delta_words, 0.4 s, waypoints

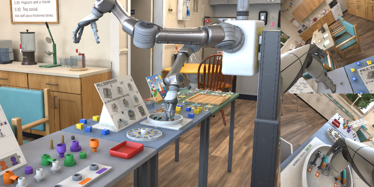R 193 544 2064, 0 100 0, -48 0 -88, 30, tips 13 17 134, 16 78 135, 7 49 68, -11 46 61. L -278 90 1870, 0 100 0, 96 0 -29, 104, tips 9 10 133, 25 -112 135, 6 -113 135, -11 -113 131. Base. Camera 600, 0 20 98, 100 0 0

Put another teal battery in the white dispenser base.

R left 1 down 11 close 15t501518497i502484497m500499500r500499500 B500500500
